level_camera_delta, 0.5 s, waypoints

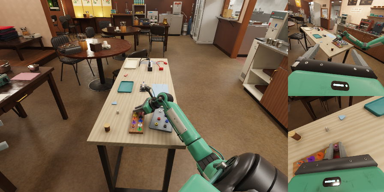R -47 563 697, -77 57 29, 36 0 93, 19. L -441 344 307, 72 7 69, 70 1 -72, 110. Camera 597, 0 55 83, 100 0 0

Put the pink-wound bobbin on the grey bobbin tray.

R507470499500504500481 L500500500500500500500
